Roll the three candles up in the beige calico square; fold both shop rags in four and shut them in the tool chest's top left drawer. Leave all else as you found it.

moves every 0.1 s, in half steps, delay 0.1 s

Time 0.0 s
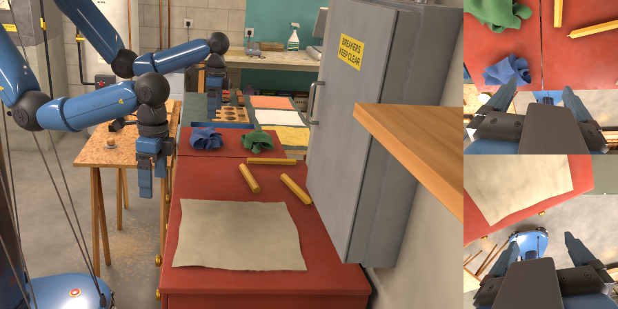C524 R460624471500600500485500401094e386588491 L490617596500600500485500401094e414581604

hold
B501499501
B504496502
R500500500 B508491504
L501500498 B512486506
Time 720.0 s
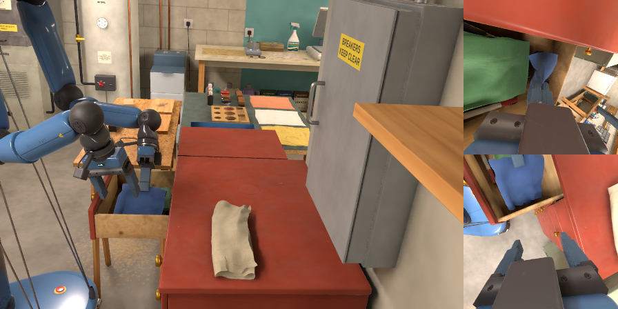C524 R436640489523595521597479486079e353617501 L441665538503577436505436423003e364613603

L498518526492500501500
L498522524492500501500
L500522522492500499500
L499520518490500499500
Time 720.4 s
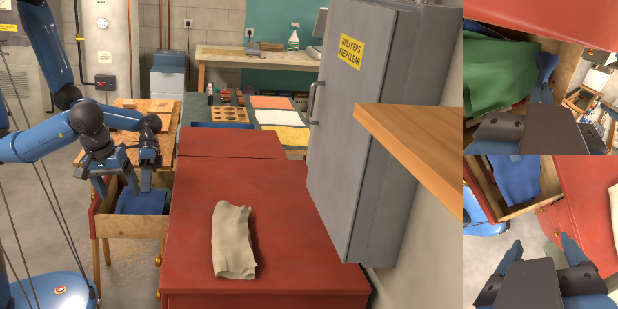C524 R436640489523595521597479486079e353617501 L440670544504573432504432427003e362614605

L499518514492500499500
L499514510494500500500
L498508506496500500500
L500502502
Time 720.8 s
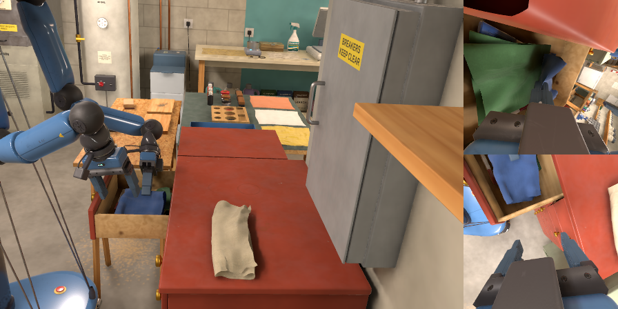C524 R436640489523595521597479486079e353617501 L440674547504569427504427431003e362614607

hold
hold
hold
hold
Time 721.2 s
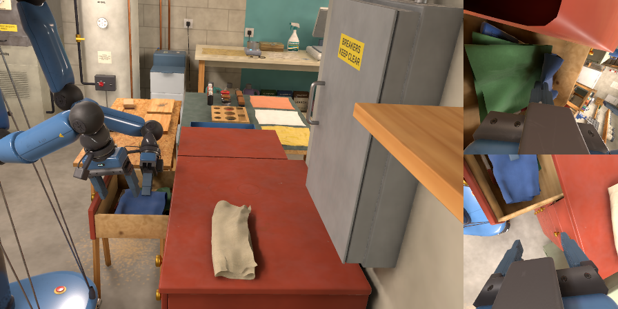C524 R436640489523595521597479486079e353617501 L440674547504568427504427432003e362614607

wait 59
L500500500500500500510
L500500500500500500504
L500500500500500500506
hold
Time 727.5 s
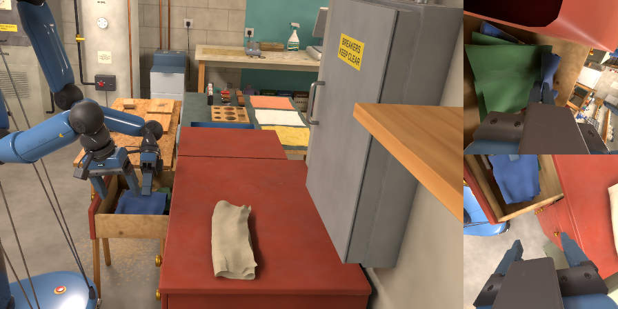C524 R436640489523595521597479486079e353617501 L440674547504568427504427432013e362614607

L498498500
hold
L500500500500500500505
hold
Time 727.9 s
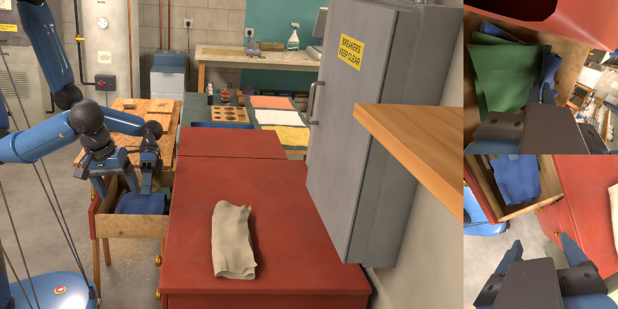C524 R436640489523595521597479486079e353617501 L440674547504568427504427432013e362614607

L500498500
hold
L500500500500500500503
L500500500
hold
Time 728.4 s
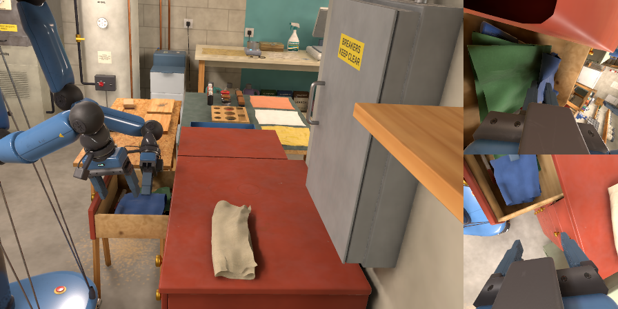C524 R436640489523595521597479486079e353617501 L440674547504568427504427432016e362614607

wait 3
L498496504502500500500
L499492508506500502500
L499488514512500501500
L499484518518500501503
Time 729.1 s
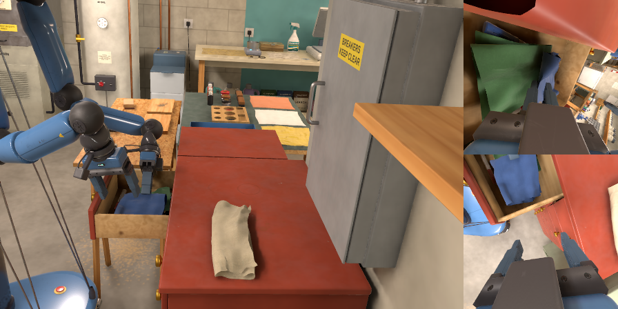C524 R436640489523595521597479486079e353617501 L440673548504570428504428430016e362614607

L499480520522500500500
L500474522524500500504
L497470520526500502500
L495470516526500502500
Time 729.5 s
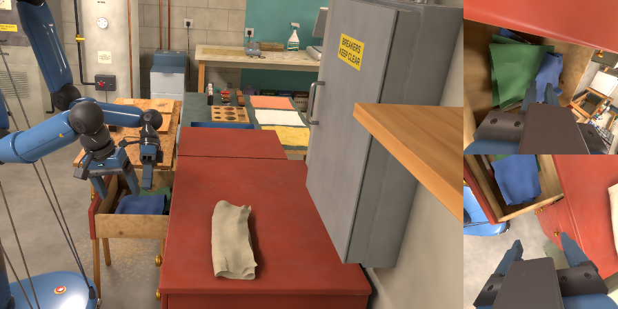C524 R436640489523595521597479486079e353617501 L440668553504582442505442418020e361614606

L497468514522500500500
L497468514520500501500
L497466514518500503500
L497466516514500503500
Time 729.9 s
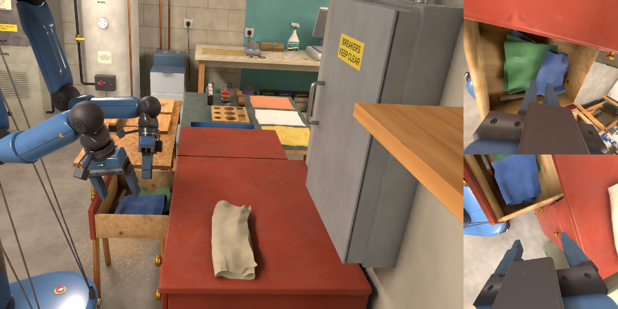C524 R436640489523595521597479486079e353617501 L439662556503590456505455411020e361614605

L497468516512502501500
L497468514510502501500
L497470514508500501500
L497476512508500499500
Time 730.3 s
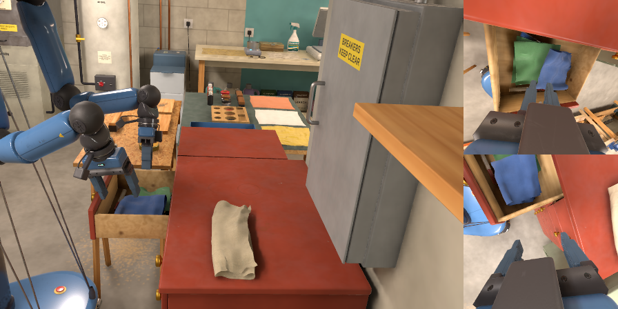C524 R436640489523595521597479486079e353617501 L438654560502594465505465406020e363613604

L499484508506500500500
L498488504
L498494502502500500500
hold
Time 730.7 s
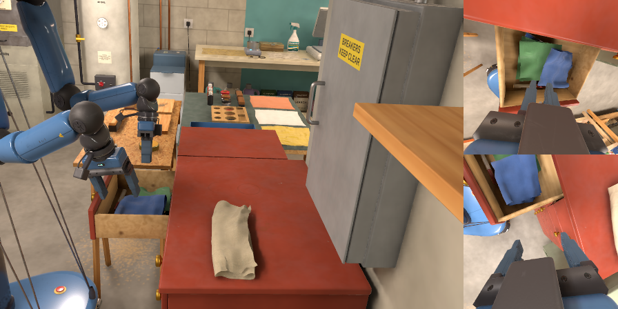C524 R436640489523595521597479486079e353617501 L438650562502595469505468405020e363613604

L500500500
hold
R498500502
R494500504500502500500 L500498502
R491500509502506500497 L498496506500500498504
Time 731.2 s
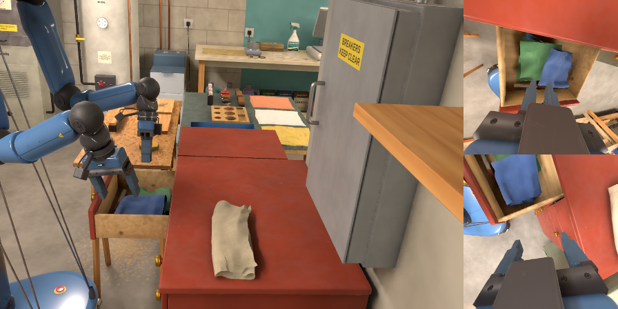C524 R436640489523595521597479486079e353617501 L438650562502595469505469405020e363613604

R483500517502514500500 L497492510502498496500
R474498526502522500500 L497488514504498494508
R468498532504528500500 L495484518503498492500
R463500537506530500500 L496482522503498490504
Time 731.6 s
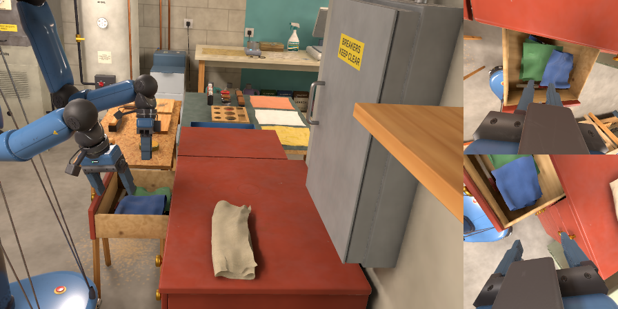C524 R431640493526595519594479473077e348617504 L438648564506595471505470405028e362614605

R463500539504530500495 L496482522505496490500
R463500539504530502492 L496482522505496490504
R463500537506532502500 L496482522503498490500
R463500537506532500497 L498482522503498492504
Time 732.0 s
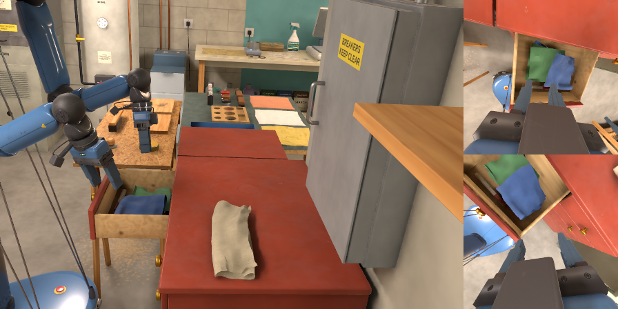C524 R423640502530594516585481451068e335617507 L437644569514595474505473404036e357615606

R463502539506530500500 L498484522505496492500
R465502539506530500500 L496484524505496490506
R467506541506532500500 L492484529503498490500
R467508543508532497496 L490484531503498490505
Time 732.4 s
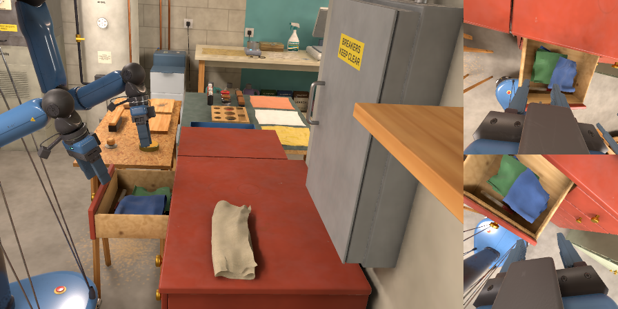C524 R415641510534593512571483431065e322615506 L436641575522595477506476403045e353616608

R469512544510532497500 L491484535505498490500
R471514544510532497500 L491484537505498490506
R473514546510532495500 L491486537503498490500
R473514546510532495496 L491486537503498488506
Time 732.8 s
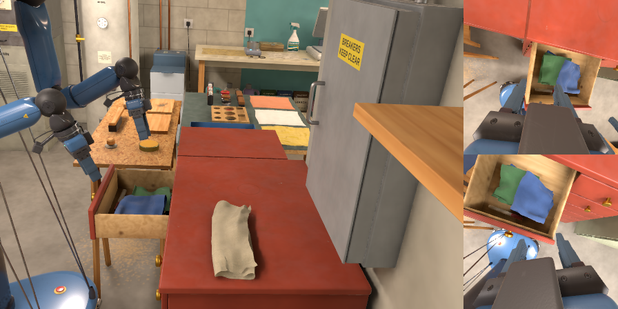C524 R408644521540591508548487413061e310611496 L433637584531593481505478403056e346617611

R471514546510530497500 L489484539505498488500
R471516546510530497500 L489484539505496490505
R473516544510532495500 L491486537503496490500
R475516540510530495497 L491486535503498490504
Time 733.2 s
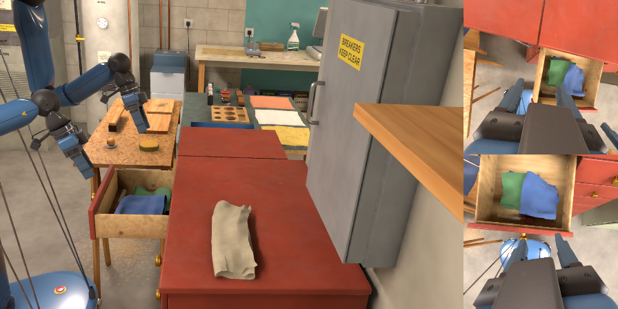C524 R402647531544590504526492404057e312609482 L431633592539591484506481402067e339618612

R476522534508524497500 L488486533505498492500
R482526527508518497500 L488488531503498492500
R487530521506512496500 L490490529503498492500
R491534515504508496500 L490490525504498494504
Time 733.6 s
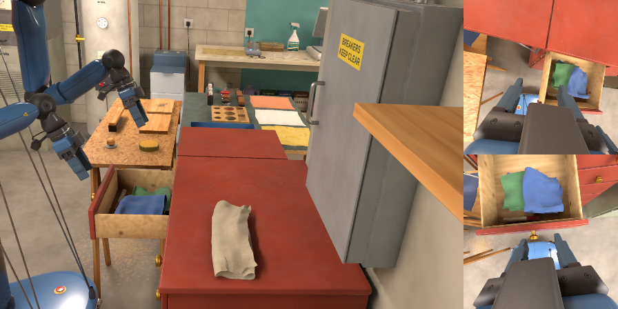C524 R398652537547588502512496401054e318609476 L429631598545588487506483402071e334617613

R491536513504504496500 L488490523504500494500
R493536513504504494500 L488490523502500494503
R493534511504504494500 L490490525502498494500
R493534511504504494497 L490490523504498494500
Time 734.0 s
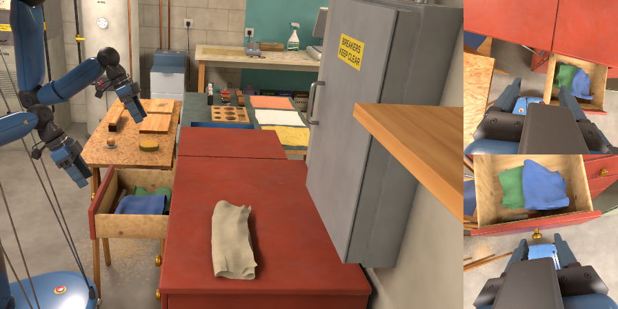C524 R396661540551586503508498400054e322609472 L426628604550586489506484401078e328617613

R495532508502504496497 L489490521504500494500
R497526508502502496500 L491492519502500494500
R496518506502502498497 L495496512
R496512504 L496498506500498498500
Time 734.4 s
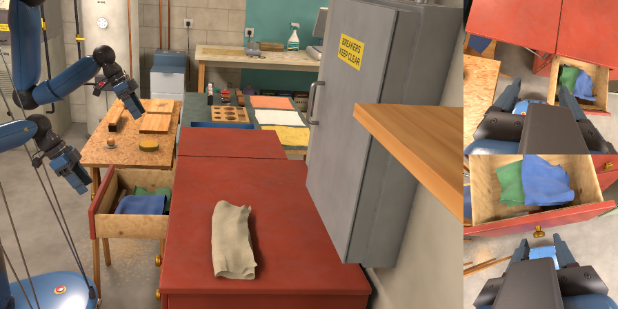C524 R395667542554584503505500400051e325609471 L424627608553584490505486401078e324617612

L498498504
hold
hold
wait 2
R502502500500500498500
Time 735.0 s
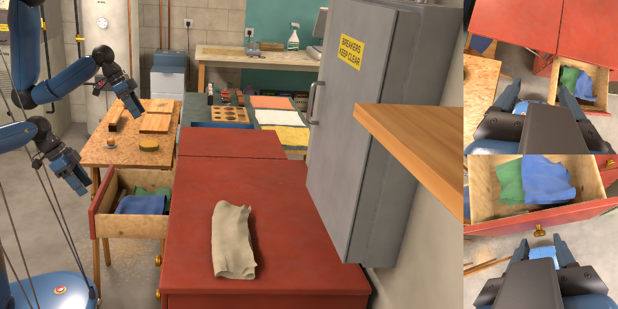C524 R395668542554584503505500400051e325609471 L424627609554584491506486401078e323616612

R504506500
R506512502502500498500
R508518501502500496500
R510522501500500494500
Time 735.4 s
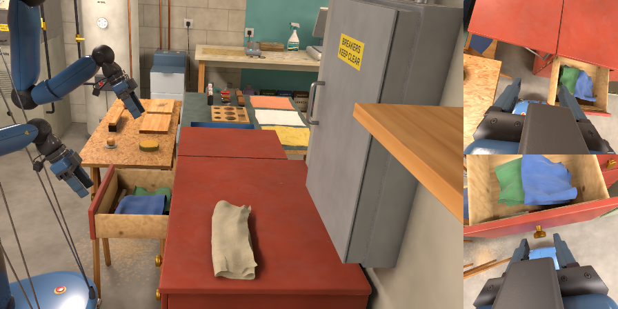C524 R396670543555583503505500400051e325609471 L424627609554584491506486401078e323616612

R512524501500500494500
R512526503500500494500
R512524503500500494500
R510522501502500496500
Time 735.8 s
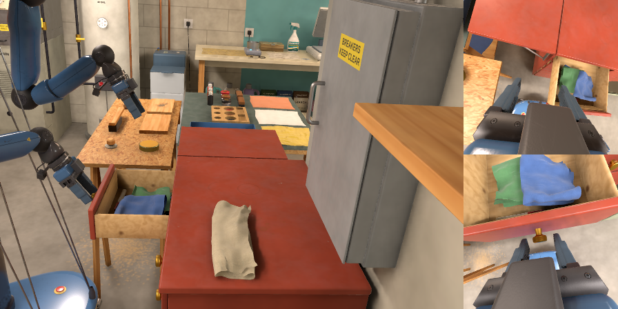C524 R398676543559581503505500400051e326610473 L424627609554584491506486401078e323616612

R508518501502500496500
R506514502
R504508500
hold
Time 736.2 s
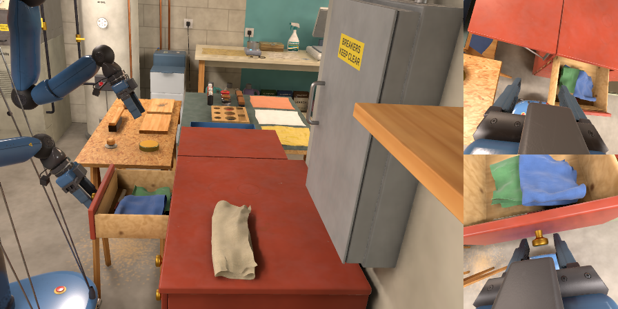C524 R400679543561579503505500400051e326611475 L424627609554584491506486401078e323616612

R500500500
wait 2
R500500500500500498460
R500500500500500498460
R500500500500500500460
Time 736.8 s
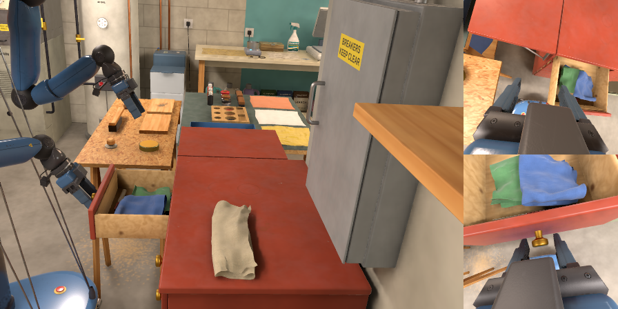C524 R400680543562579503505500400051e326611475 L424627609554584491506486401078e323616612

hold
hold
R500498500500500500464
hold
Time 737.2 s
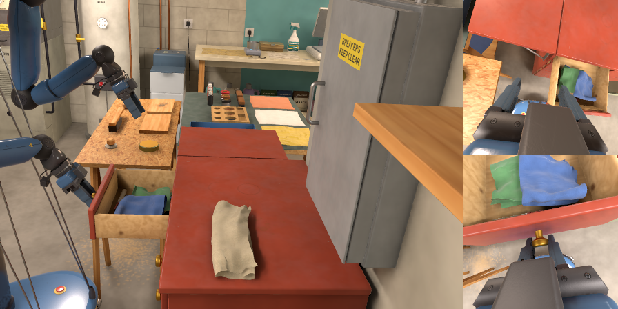C524 R400680543561579503505500400029e326611475 L424627609554584491506486401078e323616612

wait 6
R502498500
R504498500
R508498499
R512498499
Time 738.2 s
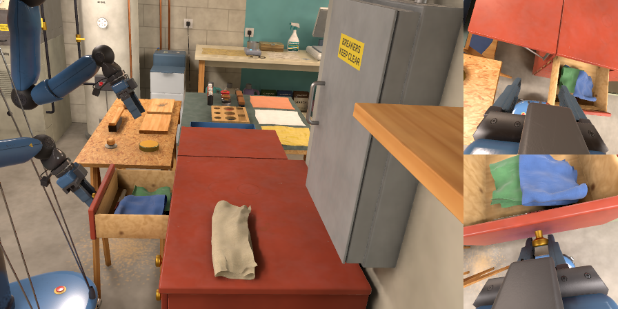C524 R401680543561579503505500400029e326611475 L424627609554584491506486401078e323616612

R516498501
R518498501
R520498501
R522498500
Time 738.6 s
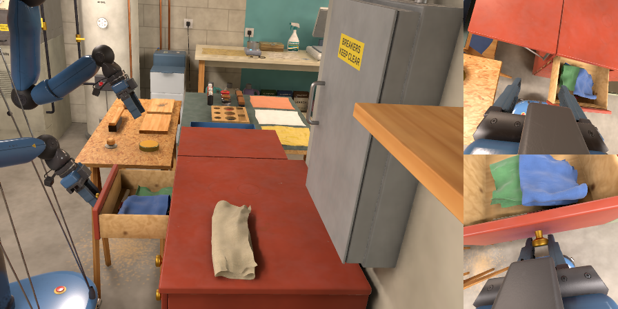C524 R404680544561579504505500400029e325611478 L424627609554584491506486401078e323616612

R526498500
R528498500
R530498502
R532498502
